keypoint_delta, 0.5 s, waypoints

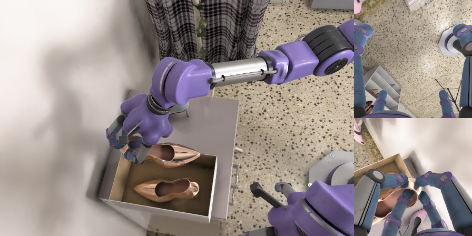R -221 746 310, -58 79 -19, -22 7 97, 38, tips 0 -28 177, 22 0 176, -1 30 178, -9 0 178. L 166 758 78, 0 100 0, -7 0 100, 195, tips 0 110 179, 110 0 179, 0 -110 179, -110 0 179. Camera 1949, -10 89 45, 99 12 0

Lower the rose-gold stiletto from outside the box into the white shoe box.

R498511484485497525498494497t499521488i475503486m501469481r535497471 L500500500
